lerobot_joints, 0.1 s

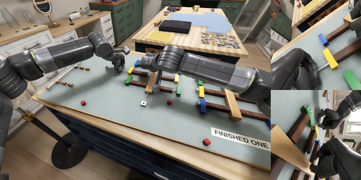R joints 99 23 -86 94 46 -58 -2, 640 2 55, 66 -25 -70, 36 93 0, 4, tips 15 33 124, 16 60 126, 6 44 74, -10 40 66, -21 39 60. L joints 106 38 -95 83 74 -59 43, 653 170 18, -1 -6 -100, -99 16 0, 0, tips 17 -39 106, 19 -52 108, 6 -45 63, -10 -43 56, -22 -42 51. Torso joints 188. Base. Camera 158 13 392, 69 11 -72, 14 -99 -2
{"right_j1.pos": 98.9, "right_j2.pos": 22.5, "right_j3.pos": -85.6, "right_j4.pos": 93.8, "right_j5.pos": 45.9, "right_j6.pos": -57.5, "right_j7.pos": -1.8, "right_grip.pos": 4, "right_thumb_x.pos": 15.1, "right_thumb_y.pos": 33.3, "right_thumb_z.pos": 124.4, "right_index_x.pos": 15.8, "right_index_y.pos": 60.2, "right_index_z.pos": 125.5, "right_middle_x.pos": 6.3, "right_middle_y.pos": 43.5, "right_middle_z.pos": 74.1, "right_ring_x.pos": -9.7, "right_ring_y.pos": 40.4, "right_ring_z.pos": 66.0, "right_little_x.pos": -21.1, "right_little_y.pos": 39.4, "right_little_z.pos": 59.5, "left_j1.pos": 106.1, "left_j2.pos": 38.1, "left_j3.pos": -95.0, "left_j4.pos": 82.9, "left_j5.pos": 74.4, "left_j6.pos": -59.0, "left_j7.pos": 42.6, "left_grip.pos": 0, "left_thumb_x.pos": 17.0, "left_thumb_y.pos": -38.9, "left_thumb_z.pos": 105.9, "left_index_x.pos": 19.0, "left_index_y.pos": -52.0, "left_index_z.pos": 108.2, "left_middle_x.pos": 6.1, "left_middle_y.pos": -44.5, "left_middle_z.pos": 63.0, "left_ring_x.pos": -10.0, "left_ring_y.pos": -42.6, "left_ring_z.pos": 56.0, "left_little_x.pos": -21.7, "left_little_y.pos": -41.5, "left_little_z.pos": 51.2, "t1.pos": 188.0, "forward.pos": 0.0, "left.pos": 0.0, "turn_left.pos": 0.0}

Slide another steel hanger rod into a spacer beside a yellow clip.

{"right_j1.pos": 98.9, "right_j2.pos": 22.5, "right_j3.pos": -85.6, "right_j4.pos": 93.8, "right_j5.pos": 45.9, "right_j6.pos": -57.5, "right_j7.pos": -1.8, "right_grip.pos": 3, "right_thumb_x.pos": 15.2, "right_thumb_y.pos": 33.7, "right_thumb_z.pos": 124.5, "right_index_x.pos": 15.9, "right_index_y.pos": 59.9, "right_index_z.pos": 125.6, "right_middle_x.pos": 6.4, "right_middle_y.pos": 43.5, "right_middle_z.pos": 74.6, "right_ring_x.pos": -9.8, "right_ring_y.pos": 40.4, "right_ring_z.pos": 66.6, "right_little_x.pos": -20.9, "right_little_y.pos": 39.4, "right_little_z.pos": 60.2, "left_j1.pos": 106.0, "left_j2.pos": 37.7, "left_j3.pos": -95.0, "left_j4.pos": 82.8, "left_j5.pos": 74.4, "left_j6.pos": -59.2, "left_j7.pos": 42.8, "left_grip.pos": 0, "left_thumb_x.pos": 22.9, "left_thumb_y.pos": -63.2, "left_thumb_z.pos": 88.9, "left_index_x.pos": 26.2, "left_index_y.pos": -27.1, "left_index_z.pos": 83.3, "left_middle_x.pos": 6.1, "left_middle_y.pos": -44.6, "left_middle_z.pos": 63.0, "left_ring_x.pos": -10.1, "left_ring_y.pos": -42.8, "left_ring_z.pos": 55.7, "left_little_x.pos": -21.3, "left_little_y.pos": -41.5, "left_little_z.pos": 51.2, "t1.pos": 188.0, "forward.pos": 0.1, "left.pos": -0.1, "turn_left.pos": 0.0}
